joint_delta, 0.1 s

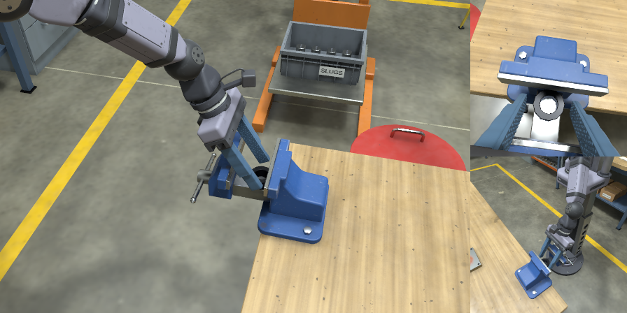R joints -44 54 81 136 -30 81, 555 351 93, 50 0 -86, 0 -100 0, 66. Torso joints 936. Camera 667 -295 770, -17 69 -70, 97 24 0

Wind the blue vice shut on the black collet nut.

R488447538492484499500
